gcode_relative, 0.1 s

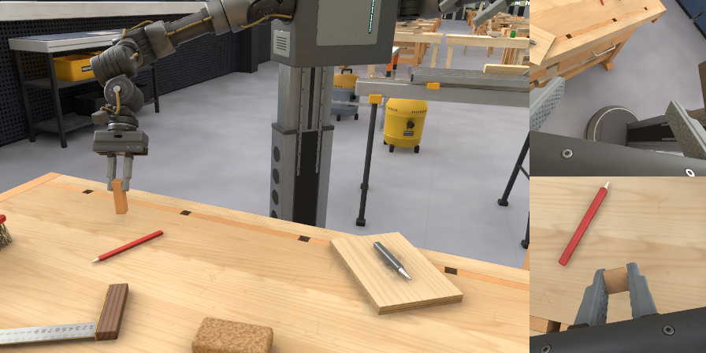R 351 -714 92, 49 -20 -85, -41 -91 -2, 21. L 483 71 465, -21 -74 -63, -97 8 23, 110. Camera 1286 -767 485, -85 37 -38, 39 92 2

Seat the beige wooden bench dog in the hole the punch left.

T1 G91 G1 X-1.4 Y18.5 Z2.4 A1.7 B0.4 C-3.3 S0.0
